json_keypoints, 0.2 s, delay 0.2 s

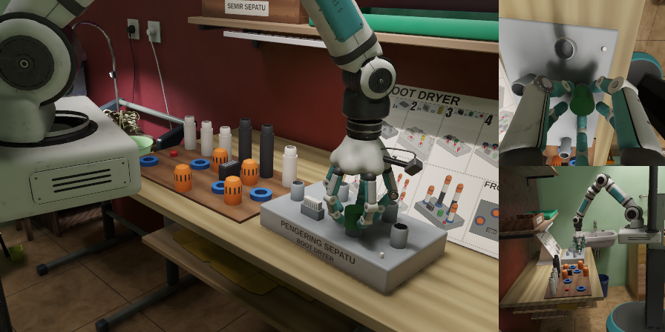R 550 -133 861, 0 0 -100, -79 62 0, 51, tips 0 -33 146, 31 -10 146, 19 27 146, -20 27 147, -31 -10 146. Base. Camera -1 -692 1254, 47 80 -37, 87 -50 1
{"arm": {"points": [549.5, -132.6, 980.6, 577.4, -154.5, 860.6, 521.8, -111.0, 860.5], "thumb": [0.0, -33.0, 146.3], "index": [30.9, -10.1, 146.3], "middle": [19.2, 27.0, 146.5], "ring": [-20.0, 27.4, 146.5], "little": [-31.4, -10.2, 146.4]}, "base": [0.0, 0.0, 0.000]}

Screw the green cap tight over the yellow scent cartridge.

{"arm": {"points": [549.5, -132.3, 980.5, 579.1, -149.9, 860.5, 519.8, -115.0, 860.5], "thumb": [0.0, -32.3, 146.5], "index": [29.9, -10.1, 146.3], "middle": [18.2, 26.0, 146.5], "ring": [-19.0, 26.4, 146.5], "little": [-30.8, -10.4, 146.9]}}
